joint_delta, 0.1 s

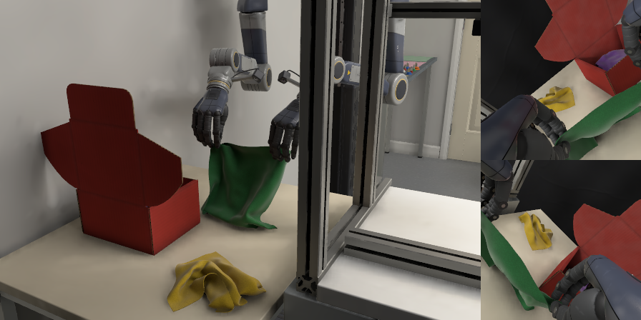R joints 37 -1 -49 106 2 -59 -4, 471 -102 172, 15 4 -99, 95 26 15, 0, tips 16 42 123, 21 56 125, 4 56 124, -13 53 122, -28 55 110. L joints -30 0 14 104 0 -58 8, 472 79 168, 14 -12 -98, -97 17 -15, 0, tips 15 -43 122, 20 -56 125, 4 -57 124, -13 -54 122, -28 -56 109. Torso joints 742. Base. Camera 1452 559 549, -81 -49 -34, -51 86 -3

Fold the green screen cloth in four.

R508440519506490537452500t500503499i500497499m500500500r500500500l500501500 L493462490507489531522500t500499500i500502499m500500500r500499500l500499500 B500500500
